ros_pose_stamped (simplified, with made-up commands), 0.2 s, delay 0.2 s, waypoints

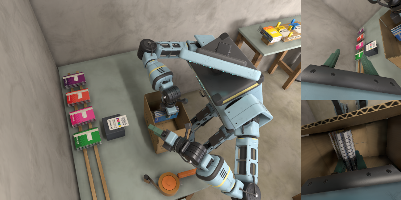R 363 7 151, -1 -13 -99, 1 99 -13, 28. L 509 193 344, 53 -82 -21, -41 -3 -91, 66. Base. Camera 708 652 1211, -22 -57 -79, -95 32 3
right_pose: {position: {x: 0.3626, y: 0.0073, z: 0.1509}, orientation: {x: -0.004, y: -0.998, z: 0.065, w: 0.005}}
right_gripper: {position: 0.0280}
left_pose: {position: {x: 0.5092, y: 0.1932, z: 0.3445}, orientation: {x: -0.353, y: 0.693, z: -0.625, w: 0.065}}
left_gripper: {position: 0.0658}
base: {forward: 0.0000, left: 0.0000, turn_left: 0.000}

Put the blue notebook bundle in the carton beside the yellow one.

right_pose: {position: {x: 0.3557, y: -0.0091, z: 0.0925}, orientation: {x: -0.004, y: -0.998, z: 0.070, w: 0.005}}
right_gripper: {position: 0.0003}
left_pose: {position: {x: 0.5089, y: 0.1925, z: 0.3446}, orientation: {x: -0.350, y: 0.693, z: -0.627, w: 0.066}}
base: {forward: -0.0006, left: 0.0004, turn_left: 0.000}
